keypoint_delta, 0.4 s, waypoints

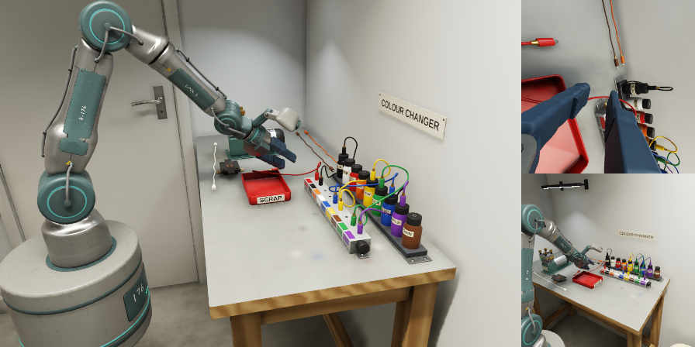R 78 418 1100, 73 63 26, 67 -64 -37, 30. Base. Camera 506, -2 39 92, 100 4 0

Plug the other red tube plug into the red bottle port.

R515487533435535500442538566 B500500500
